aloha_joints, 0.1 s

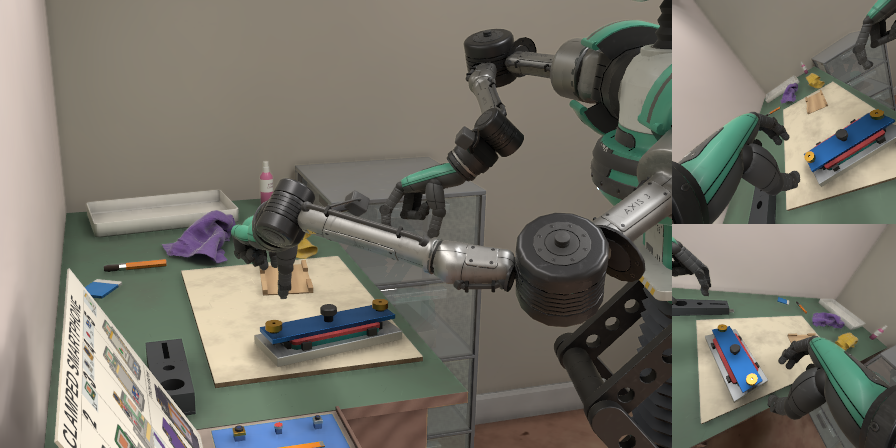R joints 100 55 -113 144 33 -86 130, 390 -114 163, 22 24 -95, 89 -46 9, 51, tips 15 14 124, 24 79 125, 6 80 125, -10 41 66, -21 39 60. L joints 61 33 -51 72 103 -59 -49, 590 73 164, 3 -36 -93, -38 86 -35, 50, tips 15 -14 124, 24 -79 125, 6 -79 125, -10 -40 66, -21 -39 59. Torso joints 303. Base. Camera 467 1238 599, 3 -96 -29, -100 -3 0
[1.060, 0.585, -0.894, 1.250, 1.802, -1.034, -0.853, 0.52, 0.015, -0.014, 0.124, 0.024, -0.079, 0.125, 0.006, -0.079, 0.125, -0.010, -0.040, 0.066, -0.021, -0.039, 0.059, 1.748, 0.952, -1.966, 2.514, 0.572, -1.496, 2.270, 0.53, 0.015, 0.014, 0.124, 0.024, 0.079, 0.125, 0.006, 0.080, 0.125, -0.010, 0.041, 0.066, -0.021, 0.039, 0.060, 0.303, 0.000, 0.000, 0.000]

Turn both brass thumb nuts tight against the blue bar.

done
